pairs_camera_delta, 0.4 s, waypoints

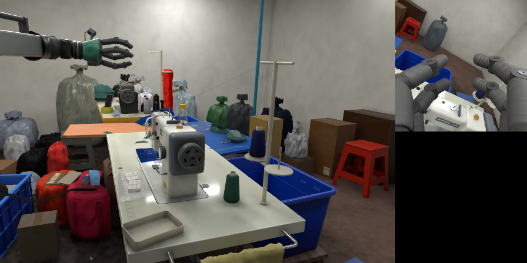R -245 -271 1016, 94 1 33, 31 -35 -88, 31, tips 18 -24 147, 18 24 146, -18 24 146, -18 -24 146. Camera 427, 3 -97 -24

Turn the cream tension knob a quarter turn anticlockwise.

position x=-2 y=+96 z=+23 rotation rx=+0.1 ry=+0.1 rz=-0.2 grip=+1 thumb thumb_x=+0 thumb_y=+0 thumb_z=+0 index index_x=+0 index_y=+0 index_z=+0 middle middle_x=+0 middle_y=+0 middle_z=+0 ring ring_x=+0 ring_y=+0 ring_z=+0
